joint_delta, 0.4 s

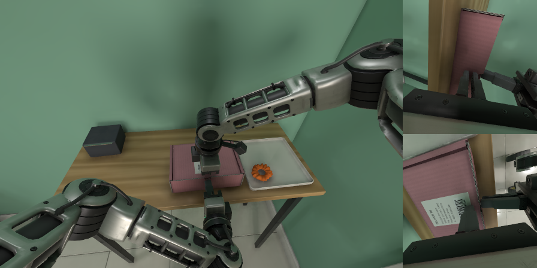R joints 96 22 -118 102 82 -62 -7, 430 -73 85, 12 0 -99, -99 3 -12, 0. L joints 55 -5 -122 91 -16 -105 28, 391 -73 50, 97 -3 -26, 26 -1 97, 8. Torso joints 448. Base. Camera 122 -12 527, 73 -11 -68, -14 -99 0

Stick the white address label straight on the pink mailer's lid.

R526521517518536474483500 L497530515547485486479501 T501 B500500500
